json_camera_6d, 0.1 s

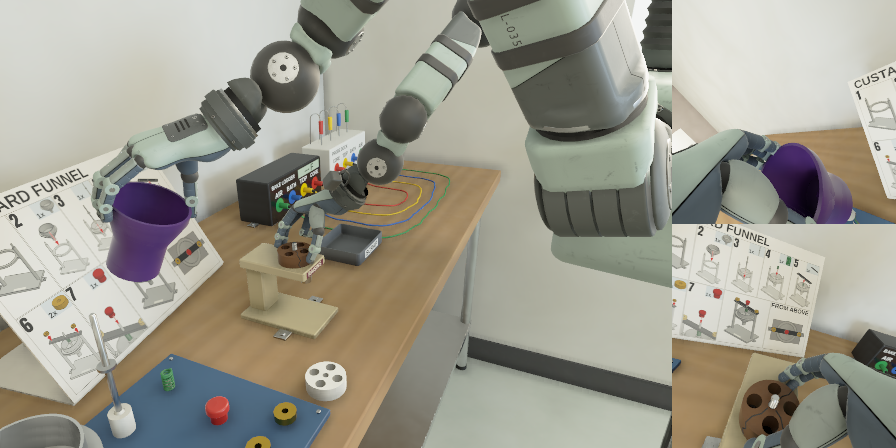R -66 42 790, -33 94 5, -69 -27 67, 63, tips 13 2 105, 20 78 106, 5 77 105, -9 34 55. L -203 -19 513, -38 82 43, 80 7 59, 79, tips 12 8 104, 17 -84 105, 3 -83 106, -10 -82 103. Base. Camera 1289, -3 -91 -40
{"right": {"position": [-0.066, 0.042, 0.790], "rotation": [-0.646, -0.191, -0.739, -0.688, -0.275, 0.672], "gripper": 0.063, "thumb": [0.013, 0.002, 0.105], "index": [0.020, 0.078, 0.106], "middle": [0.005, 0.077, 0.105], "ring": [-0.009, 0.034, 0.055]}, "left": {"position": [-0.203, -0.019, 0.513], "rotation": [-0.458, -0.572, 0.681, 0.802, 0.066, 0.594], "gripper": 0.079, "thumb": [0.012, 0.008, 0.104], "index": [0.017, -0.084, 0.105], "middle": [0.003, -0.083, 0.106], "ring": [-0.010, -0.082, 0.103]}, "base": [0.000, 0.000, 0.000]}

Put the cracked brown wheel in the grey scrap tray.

{"right": {"position": [-0.067, 0.044, 0.791], "rotation": [-0.646, -0.192, -0.739, -0.687, -0.276, 0.672], "gripper": 0.067, "thumb": [0.013, -0.001, 0.104], "index": [0.020, 0.078, 0.106], "middle": [0.005, 0.079, 0.105], "ring": [-0.008, 0.034, 0.056]}, "left": {"position": [-0.202, -0.020, 0.513], "rotation": [-0.457, -0.572, 0.681, 0.802, 0.067, 0.594], "gripper": 0.064, "thumb": [0.012, -0.017, 0.107], "index": [0.016, -0.071, 0.107], "middle": [0.004, -0.076, 0.106], "ring": [-0.010, -0.077, 0.103]}, "base": [0.000, 0.000, 0.000]}
